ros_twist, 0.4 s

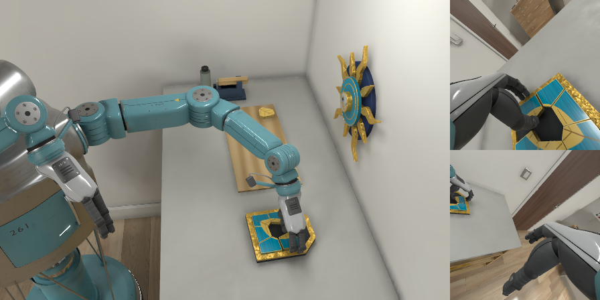R 404 66 319, 0 0 -100, 100 0 0, 96, tips 15 -12 123, 21 106 124, 4 106 125. L 624 454 38, 2 4 -100, -89 46 0, 47, tips 15 -16 124, 24 -77 125, 7 -79 125. Camera 947 -83 966, -52 49 -70, 71 71 -2

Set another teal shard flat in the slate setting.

right_twist: {linear: {x: 0.000, y: 0.000, z: 0.000}, angular: {x: 0.00, y: 0.00, z: 0.00}}
right_gripper: {position: 0.096}
right_thumb: {thumb_x: 0.000, thumb_y: 0.000, thumb_z: 0.000}
right_index: {index_x: 0.000, index_y: 0.000, index_z: 0.000}
right_middle: {middle_x: 0.000, middle_y: 0.000, middle_z: 0.000}
left_twist: {linear: {x: 0.000, y: 0.000, z: 0.032}, angular: {x: 0.00, y: 0.00, z: 0.00}}
left_gripper: {position: 0.052}
left_thumb: {thumb_x: 0.000, thumb_y: 0.003, thumb_z: 0.000}
left_index: {index_x: 0.000, index_y: -0.002, index_z: 0.000}
left_middle: {middle_x: 0.000, middle_y: 0.000, middle_z: 0.000}
